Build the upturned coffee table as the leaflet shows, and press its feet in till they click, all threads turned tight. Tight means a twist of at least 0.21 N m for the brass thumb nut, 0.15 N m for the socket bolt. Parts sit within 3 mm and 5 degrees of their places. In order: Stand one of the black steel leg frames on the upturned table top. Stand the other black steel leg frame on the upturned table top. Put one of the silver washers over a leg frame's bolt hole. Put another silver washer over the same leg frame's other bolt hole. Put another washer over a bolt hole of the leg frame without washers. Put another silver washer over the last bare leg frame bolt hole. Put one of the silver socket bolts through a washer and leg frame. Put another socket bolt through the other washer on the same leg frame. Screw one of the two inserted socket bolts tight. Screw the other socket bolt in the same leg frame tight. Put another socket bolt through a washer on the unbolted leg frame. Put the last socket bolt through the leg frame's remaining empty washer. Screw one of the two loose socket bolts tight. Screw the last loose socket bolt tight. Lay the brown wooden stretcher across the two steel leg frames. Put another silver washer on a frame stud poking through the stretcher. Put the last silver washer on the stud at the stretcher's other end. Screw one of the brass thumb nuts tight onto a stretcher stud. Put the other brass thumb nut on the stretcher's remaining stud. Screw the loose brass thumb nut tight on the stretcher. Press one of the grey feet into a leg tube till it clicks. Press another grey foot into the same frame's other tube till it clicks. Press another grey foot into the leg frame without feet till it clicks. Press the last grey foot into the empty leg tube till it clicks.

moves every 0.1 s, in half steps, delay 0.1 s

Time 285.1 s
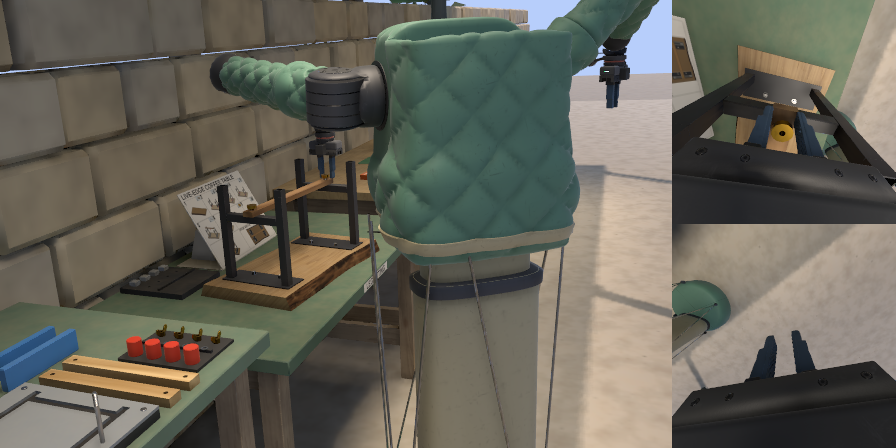C515 R717560799499600500569501573023e714437688 L485613846500600499587500451032e418511743

L484494462e494500497
L513496498e529506522
L536500537e559514543
L531502549e557524541
L511500532
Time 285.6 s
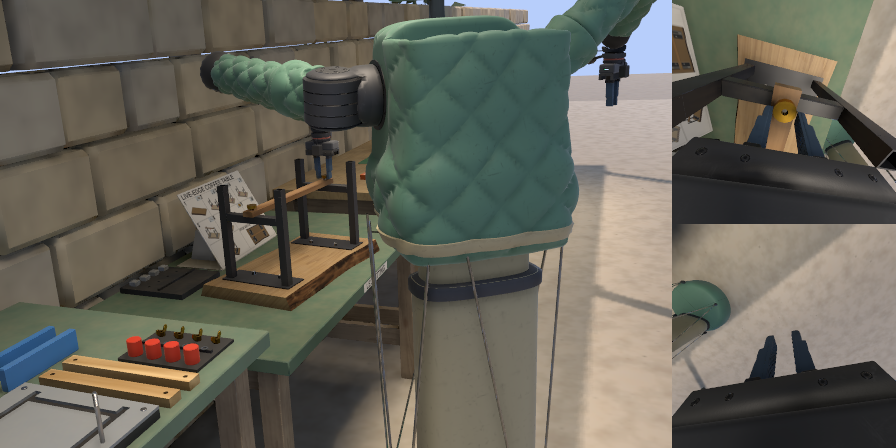C515 R716558798500600500569500573023e715437689 L485612845500600500587500451032e422511746

L483498495
L461494457
L466492446
L484492462
L513496498
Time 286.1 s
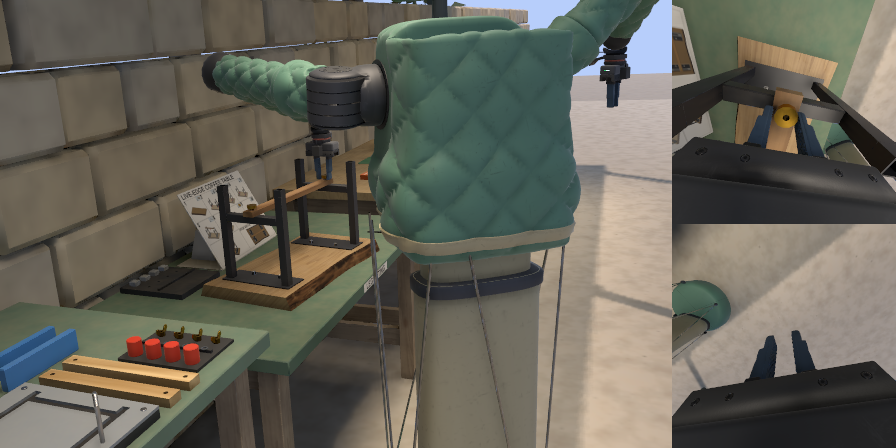C515 R717558798500600500569500573023e714436688 L481612840500600500587500451031e415510741

L536500537e560514544
L531502549e560520544
L511500532
L483498495
L461492457
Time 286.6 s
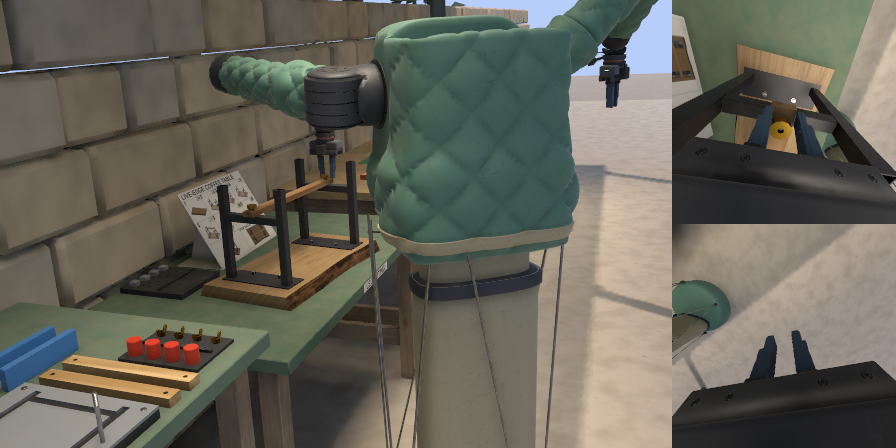C515 R717560800499600500569501573023e715436689 L486613848500600499587500451031e421511745

L465492444
L484494462e494496494
L513496498e530508523
L536500537e556518540
L529500542e549524536
